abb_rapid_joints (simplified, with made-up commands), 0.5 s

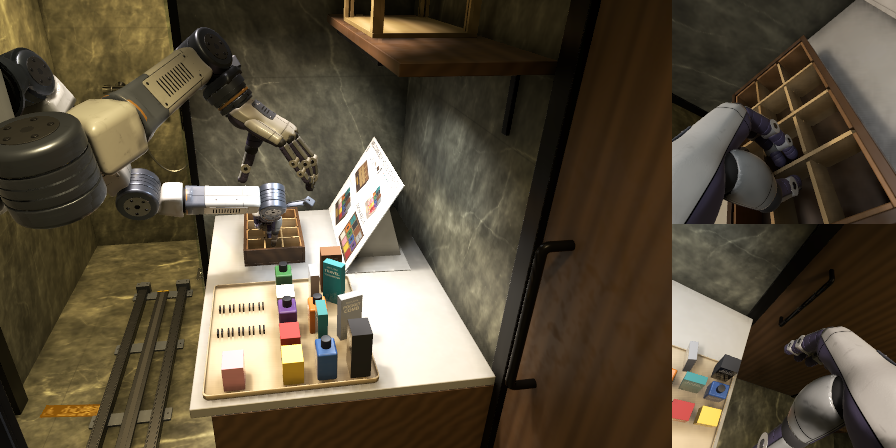R joints 91 4 -79 84 -126 93 -104, 587 91 447, 0 0 -100, 100 0 0, 96, tips 15 -12 123, 21 106 124, 4 106 125, -13 107 122, -28 104 102. L joints 21 21 9 60 -26 -88 92, 470 575 47, -6 8 -100, 30 -95 -9, 15, tips 15 -32 125, 24 -62 126, 7 -62 125, -10 -41 62, -21 -39 56. Torso joints 907. Base. Camera 743 -685 772, -6 88 -47, 100 8 1
T_ROB_R: MoveAbsJ [91.5,4.3,-79.1,84.4,-126.0,93.1,-104.3], v10, fine, tool0;
T_ROB_R: g_MoveTo 96.0;
T_ROB_R: Set_thumb [14.9,-12.0,123.1];
T_ROB_R: Set_index [21.1,105.6,124.2];
T_ROB_R: Set_middle [3.9,106.3,125.3];
T_ROB_R: Set_ring [-12.5,106.7,121.6];
T_ROB_R: Set_little [-28.1,104.4,102.2];
T_ROB_L: MoveAbsJ [20.7,21.4,9.0,59.9,-25.9,-87.6,92.0], v10, fine, tool0;
T_ROB_L: g_MoveTo 15.2;
T_ROB_L: Set_thumb [14.8,-31.9,124.6];
T_ROB_L: Set_index [23.9,-62.4,125.8];
T_ROB_L: Set_middle [6.7,-61.7,125.4];
T_ROB_L: Set_ring [-10.0,-41.3,61.5];
T_ROB_L: Set_little [-21.4,-39.1,56.0];
Set_torso [907.0];
Set_base [0.0,0.0,0.0];

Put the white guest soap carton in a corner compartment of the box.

T_ROB_L: MoveAbsJ [19.8,21.4,9.5,69.1,-26.0,-95.1,88.2], v100, fine, tool0;
T_ROB_L: g_MoveTo 14.4;
T_ROB_L: Set_thumb [14.8,-31.5,124.5];
T_ROB_L: Set_index [24.1,-61.6,125.8];
T_ROB_L: Set_middle [6.7,-61.7,125.3];
T_ROB_L: Set_ring [-9.9,-39.7,65.3];
T_ROB_L: Set_little [-21.4,-39.1,59.0];
